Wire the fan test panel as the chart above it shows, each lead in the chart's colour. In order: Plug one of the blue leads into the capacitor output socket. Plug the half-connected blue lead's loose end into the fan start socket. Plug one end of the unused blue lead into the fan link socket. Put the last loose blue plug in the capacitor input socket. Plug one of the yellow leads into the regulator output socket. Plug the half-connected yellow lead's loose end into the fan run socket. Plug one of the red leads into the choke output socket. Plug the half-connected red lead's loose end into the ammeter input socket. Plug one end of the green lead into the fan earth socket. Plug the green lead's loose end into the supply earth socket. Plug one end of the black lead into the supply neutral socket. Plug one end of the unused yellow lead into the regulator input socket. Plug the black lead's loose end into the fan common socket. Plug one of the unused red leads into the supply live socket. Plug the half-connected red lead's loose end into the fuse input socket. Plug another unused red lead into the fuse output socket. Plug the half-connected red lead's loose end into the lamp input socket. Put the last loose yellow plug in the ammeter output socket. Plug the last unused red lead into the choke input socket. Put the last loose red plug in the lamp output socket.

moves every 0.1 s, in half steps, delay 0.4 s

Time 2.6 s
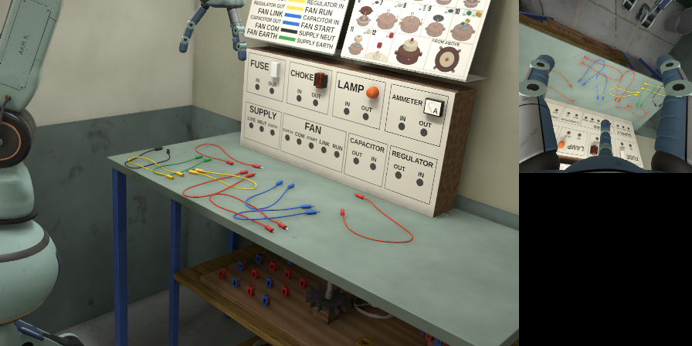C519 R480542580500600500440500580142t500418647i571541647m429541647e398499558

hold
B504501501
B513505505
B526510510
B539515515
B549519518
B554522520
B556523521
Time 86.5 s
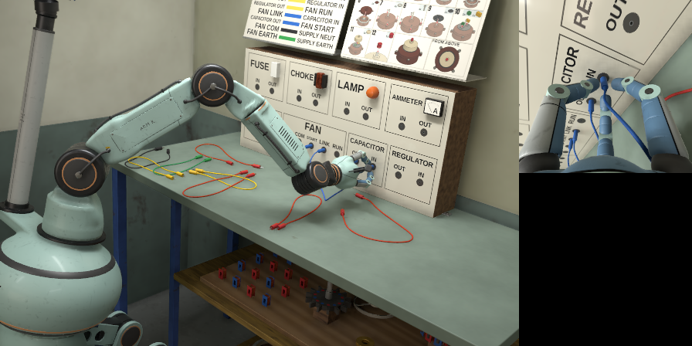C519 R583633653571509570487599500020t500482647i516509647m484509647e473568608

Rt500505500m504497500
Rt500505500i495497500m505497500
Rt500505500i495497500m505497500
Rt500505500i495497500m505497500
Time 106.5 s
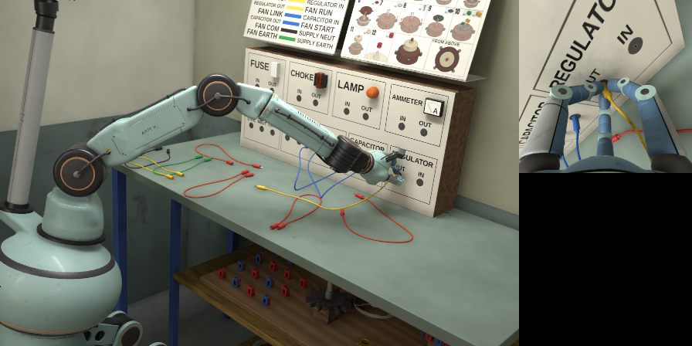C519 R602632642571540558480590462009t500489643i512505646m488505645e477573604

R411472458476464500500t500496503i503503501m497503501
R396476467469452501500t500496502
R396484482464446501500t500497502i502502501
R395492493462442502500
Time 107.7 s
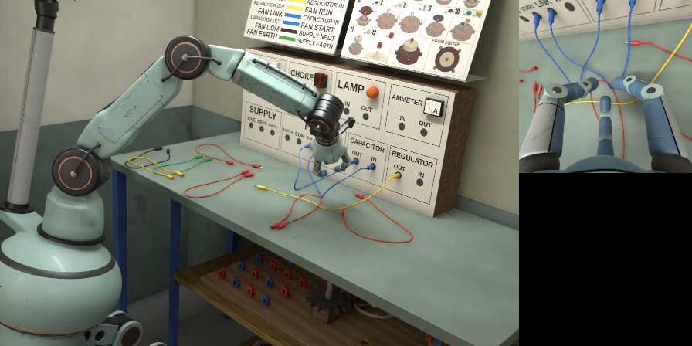C519 R551625634515577562535555424024t500480646i517510647m483510646e460551600

R402526545462442502500t500497502i503502502m497502502
R416544547467450500500t500498501
R435558545473458501500i504503502
R461554532482474500500
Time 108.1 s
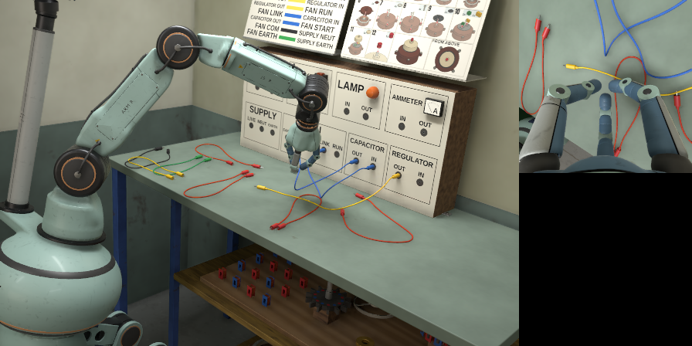C519 R530628640492592538568533434015t500484645i513507645m487507645e453547607

R484540519491488500500
R496520509
hold
R500500500
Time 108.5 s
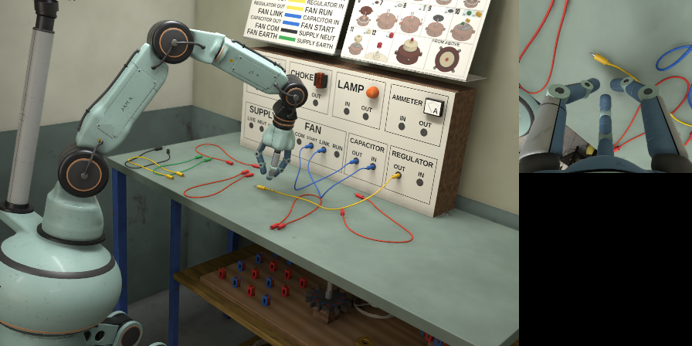C519 R513638648483598512587521455019t500482646i515509647m485509646e447545615

hold
R499502502
R495512515
R491520529499500502500
R492522527
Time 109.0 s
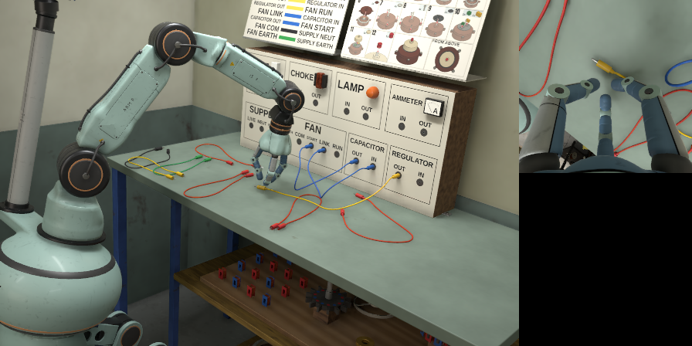C519 R512642650483598509588519458019t500482646i515509647m485509646e447546618

R496520518
R498518508
R498514504
R499510502
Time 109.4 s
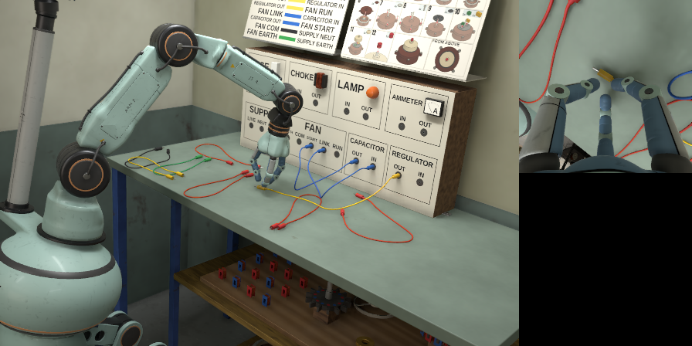C519 R511645654482598509588520458019t500482646i515509647m485509646e448547619

R500506500
hold
hold
R500504500
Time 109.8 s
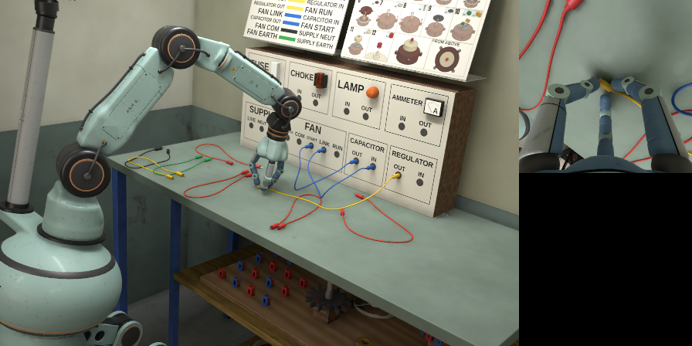C519 R510649655482598509588520457019t500482646i515509647m485509646e449548620

R497504501
Rt500500501
R496504503
R496506503
hold
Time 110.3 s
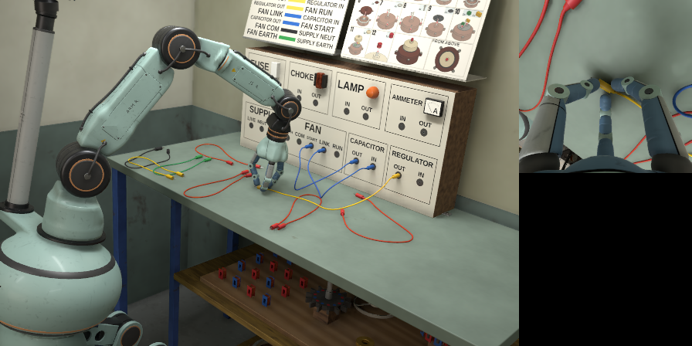C519 R510649655482598509588520458019t500482646i515509647m485509646e449549620

R497506501t500498501
Rt500497501
hold
R500506500t500498501
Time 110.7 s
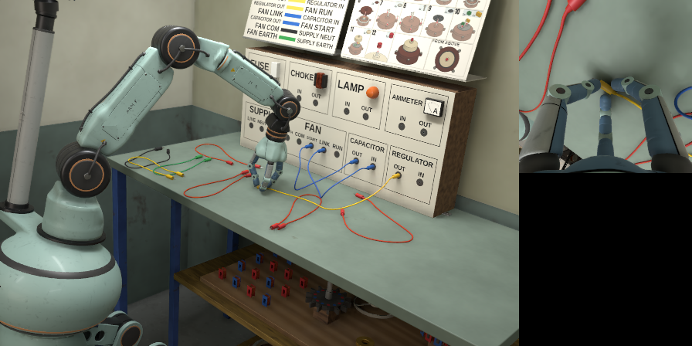C519 R510649656482598509588520457018t500484646i515509647m485509646e449548621

hold
R500506500
Rt500499501i496497500m504498500
R500506500502500505500
R499508502503500508500t500499500i496497500m504498500
R499508502502500505500t500499500i499500500m504497500
R497508501t500502500i497499499m502499499
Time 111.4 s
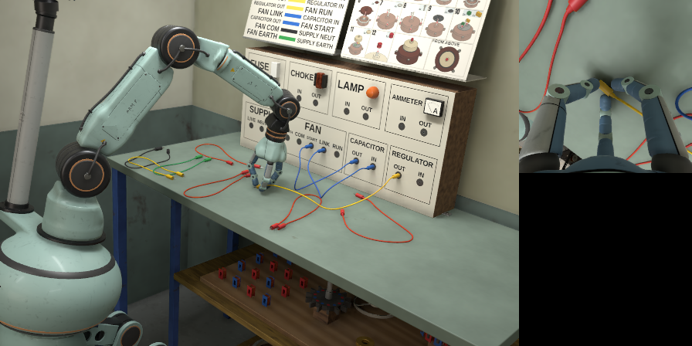C519 R509649656482598509588520458019t500482646i515509647m485509646e449548621

Rt500506498i493496496m507496496
Ri492495496
R498504499
R498498499
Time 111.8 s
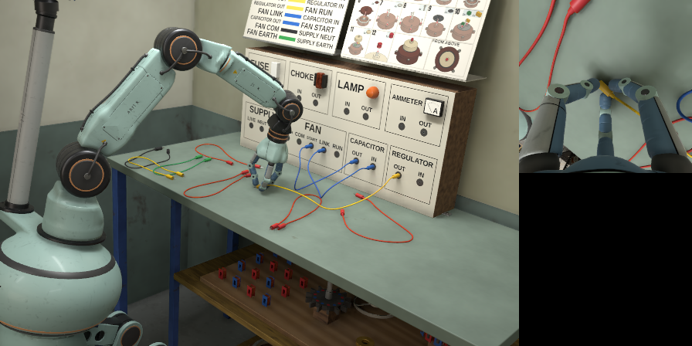C519 R509649656478597511587524458014t500482646i512507647m488507647e451550621

R500490500
R500482500t500505498i491495495m508496495
R500476500t500505498i490496495m510496495
R500474500i490496495m511496495
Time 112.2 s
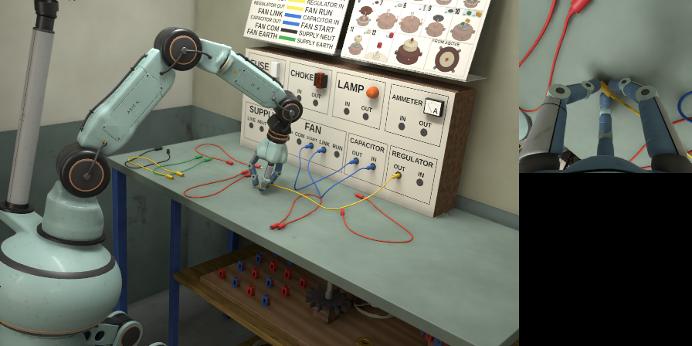C519 R509650656478597511587524458012t500484646i512507646m489506646e451549621

R500482500t500505498i489496494m511496494
Rt500506497i487496493m512496493
Ri486495492m513495492
Rt500507497i485495492m514495492
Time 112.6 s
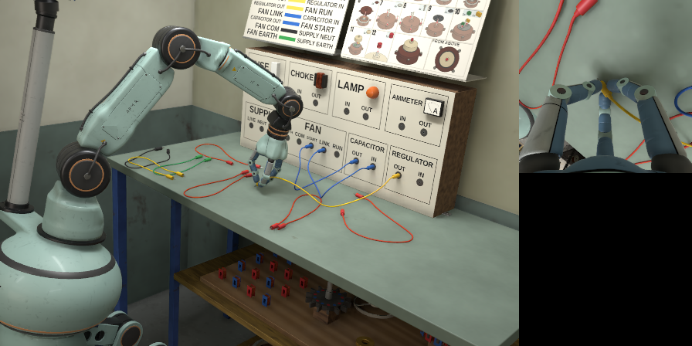C519 R509646656478597511587524458009t500486645i511505646m489505645e449548620

R502498501
R510484502502504501500t500506497
R522468504505512503500m514496493
R543462507516534508500i486496493
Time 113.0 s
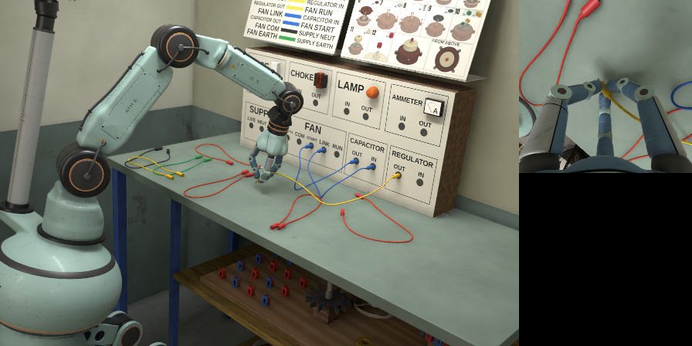C519 R509644656478597510587524458008t500487645i511504645m490505645e449548620

R559464510525556512500t500505498
R566470511531568514500
R561478511533572513500i485496492
R554486512533574513500
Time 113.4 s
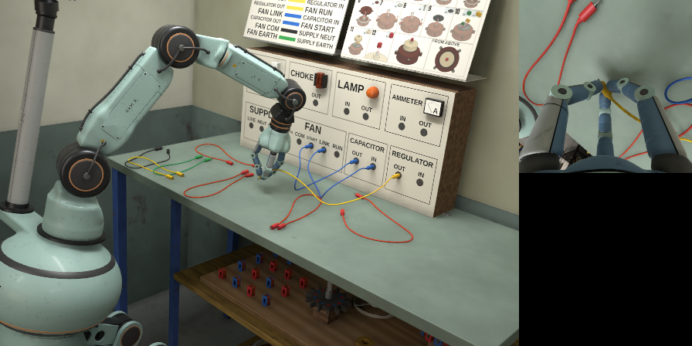C519 R511640657478597513585526455007t500487645i511504645m490505645e449548619

R551488513535574514500
R550492515535574514500t500504498
R550494515533574513500i485496492
R550496517533574513500m514496492
